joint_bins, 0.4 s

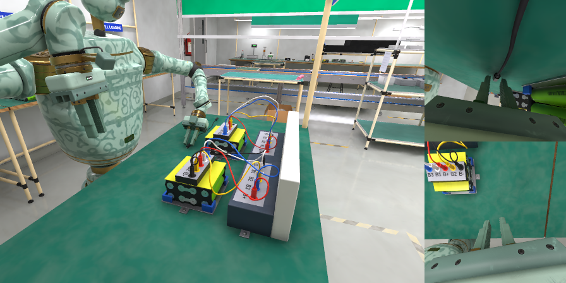R joints 85 82 -47 132 150 -133 89, 370 -348 252, 15 2 -99, 19 -98 1, 20. L joints 81 64 -107 122 118 -31 128, 368 125 21, -1 -77 -64, 100 -1 -1, 22. Torso joints 266. Base. Camera 752 -695 431, -29 86 -41, 95 32 1

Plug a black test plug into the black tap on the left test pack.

128 127 128 127 128 127 128 47 123 125 128 123 129 130 123 50 128 128 128 128
